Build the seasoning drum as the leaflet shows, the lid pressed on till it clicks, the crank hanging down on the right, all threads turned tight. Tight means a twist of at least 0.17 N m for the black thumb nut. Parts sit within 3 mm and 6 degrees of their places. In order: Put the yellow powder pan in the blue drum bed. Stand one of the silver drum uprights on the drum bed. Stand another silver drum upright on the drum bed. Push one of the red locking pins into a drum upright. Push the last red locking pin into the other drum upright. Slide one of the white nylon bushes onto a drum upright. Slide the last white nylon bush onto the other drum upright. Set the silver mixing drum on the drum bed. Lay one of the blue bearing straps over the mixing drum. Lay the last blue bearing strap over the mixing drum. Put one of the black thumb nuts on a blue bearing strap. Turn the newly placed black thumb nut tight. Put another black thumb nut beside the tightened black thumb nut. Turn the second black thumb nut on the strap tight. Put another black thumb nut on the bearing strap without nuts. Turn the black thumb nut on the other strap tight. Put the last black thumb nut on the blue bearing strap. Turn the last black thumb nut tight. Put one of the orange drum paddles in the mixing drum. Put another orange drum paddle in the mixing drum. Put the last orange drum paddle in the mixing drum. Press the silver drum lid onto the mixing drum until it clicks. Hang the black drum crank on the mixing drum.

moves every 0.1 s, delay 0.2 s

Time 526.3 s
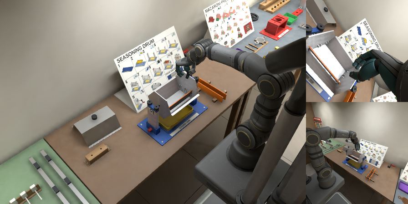C546 R535710499519598505423512563016t512525604i520554605m505554605e594650417

R532510541485462485500
R534517540484461491500
R535522538484460496500
R537529535484460502500
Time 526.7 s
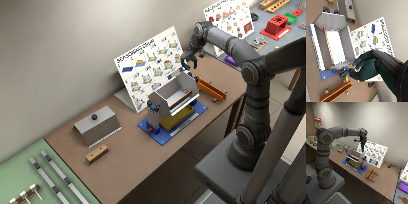C546 R545710511538592501411536527016t512525604i520554605m505554605e586652434

R538535532485459507500
R540542529486460512500
R541548527488461516500
R541557524490464520500
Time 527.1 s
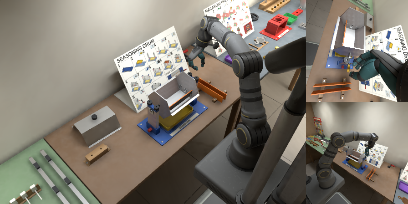C546 R556719522536593501408536482016t512525604i520554605m505554605e582659452

R540564520493467522500
R535568515495472521500
R528567510497479518500
R519560506499486513500
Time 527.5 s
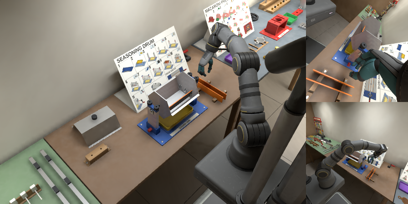C546 R568736529516599501418514445016t512525604i520554605m505554605e588671468

R511549503500492509500
R506533502
R502519501500498502500
R501509500
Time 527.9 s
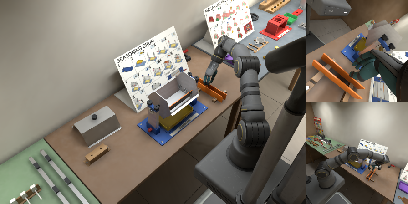C546 R574755531502600501426502433016t512525604i520554605m505554605e593683476

R500504500500499500500
hold
hold
hold
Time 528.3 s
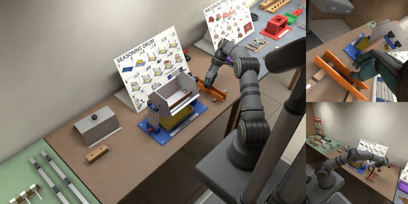C546 R574758531501600500427501432016t512525604i520554605m505554605e594685478

hold
hold
R500499499
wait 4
R499508500t500499500i500501500m500501500
